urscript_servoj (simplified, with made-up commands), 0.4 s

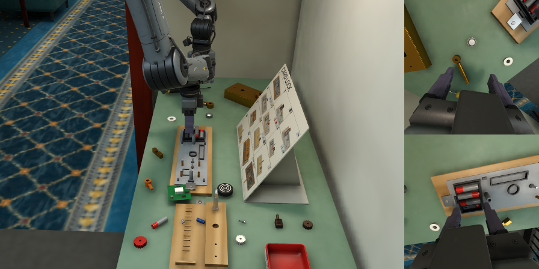R joints 15 12 -79 81 -44 -66 121, 177 27 69, 1 0 -100, 0 -100 0, 53. L joints -10 46 -38 110 -56 -57 43, 210 247 132, 0 0 -100, -87 -50 0, 77. Torso joints 742. Base. Camera 230 -1237 849, -1 84 -54, 100 2 2
right: servoj([0.2569, 0.2064, -1.3871, 1.4205, -0.7691, -1.1550, 2.1093])
right: rq_move(112)
left: servoj([-0.1698, 0.8008, -0.6596, 1.9169, -0.9850, -0.9907, 0.7575])
left: rq_move(45)
set_torso([0.742])
set_base([0.000, 0.000, 0.0000])

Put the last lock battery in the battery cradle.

right: servoj([0.1582, 0.4380, -1.2832, 1.6674, -0.7742, -1.1839, 2.2161])
right: rq_move(78)
left: servoj([-0.1696, 0.8007, -0.6602, 1.9161, -0.9836, -0.9912, 0.7563])
set_base([0.000, 0.000, -0.0001])
